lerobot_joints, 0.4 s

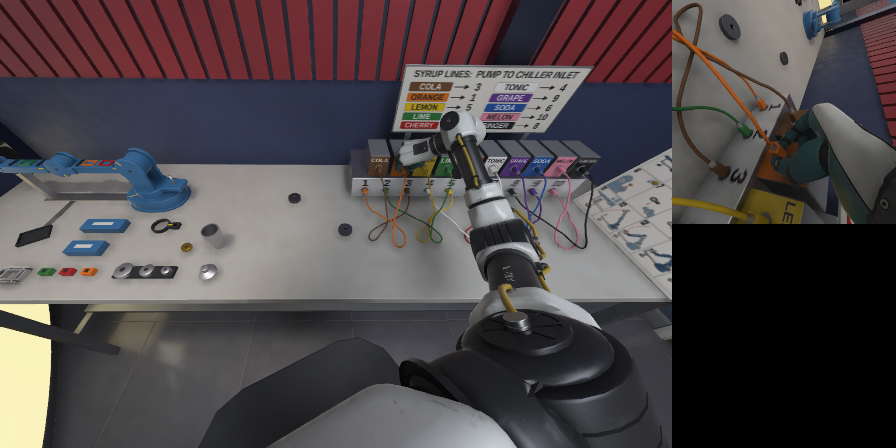R joints 37 51 75 76 -80 -86, 554 -520 137, 46 -20 -87, 40 92 0, 2, tips 16 34 124, 16 58 125, 6 45 63, -10 43 56, -22 42 51. Torso joints 353. Base. Head -25 48. Camera 76 -38 600, 58 -28 -76, -42 -91 1
{"j1.pos": 36.8, "j2.pos": 51.0, "j3.pos": 74.6, "j4.pos": 76.0, "j5.pos": -80.4, "j6.pos": -85.6, "grip.pos": 2, "thumb_x.pos": 16.1, "thumb_y.pos": 34.4, "thumb_z.pos": 123.8, "index_x.pos": 16.3, "index_y.pos": 57.8, "index_z.pos": 125.1, "middle_x.pos": 6.3, "middle_y.pos": 45.1, "middle_z.pos": 62.7, "ring_x.pos": -10.0, "ring_y.pos": 43.0, "ring_z.pos": 55.9, "little_x.pos": -21.9, "little_y.pos": 41.7, "little_z.pos": 51.2, "t1.pos": 352.7, "forward.pos": 0.0, "left.pos": 0.0, "turn_left.pos": 0.0, "pan.pos": -25.0, "tilt.pos": 48.0}

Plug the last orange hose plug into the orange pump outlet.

{"j1.pos": 44.7, "j2.pos": 48.2, "j3.pos": 64.0, "j4.pos": 75.3, "j5.pos": -86.6, "j6.pos": -97.1, "grip.pos": 0, "thumb_x.pos": 17.1, "thumb_y.pos": 66.3, "thumb_z.pos": 108.8, "index_x.pos": 23.1, "index_y.pos": 22.9, "index_z.pos": 104.1, "middle_x.pos": 6.3, "middle_y.pos": 45.2, "middle_z.pos": 62.7, "ring_x.pos": -10.1, "ring_y.pos": 43.3, "ring_z.pos": 55.6, "little_x.pos": -21.5, "little_y.pos": 41.7, "little_z.pos": 51.3, "t1.pos": 352.7, "forward.pos": 0.1, "left.pos": 0.0, "turn_left.pos": 0.0, "pan.pos": -25.0, "tilt.pos": 48.0}
